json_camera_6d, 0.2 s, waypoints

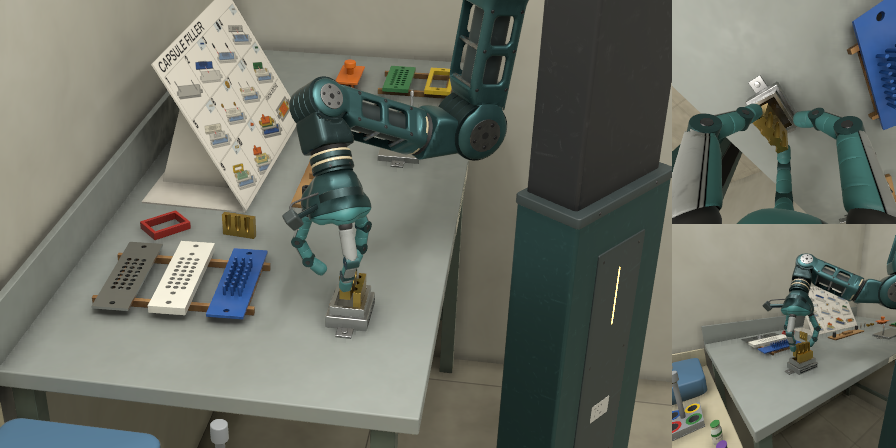R 1 65 1637, 1 87 49, -34 -46 82, 50, tips 0 -38 153, 19 11 149, -34 20 153. Base. Camera 930, 0 -87 -48
{"arm": {"position": [0.001, 0.065, 1.637], "rotation": [-0.942, 0.169, -0.290, -0.336, -0.457, 0.824], "gripper": 0.050, "thumb": [0.000, -0.038, 0.153], "index": [0.019, 0.011, 0.149], "middle": [-0.034, 0.020, 0.153]}, "base": [0.000, 0.000, 0.000]}

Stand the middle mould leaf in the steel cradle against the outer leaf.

{"arm": {"position": [0.003, 0.068, 1.638], "rotation": [-0.937, 0.168, -0.305, -0.348, -0.460, 0.817], "gripper": 0.035, "thumb": [0.000, -0.026, 0.150], "index": [0.018, 0.011, 0.148], "middle": [-0.019, 0.011, 0.149]}, "base": [0.000, 0.000, 0.000]}
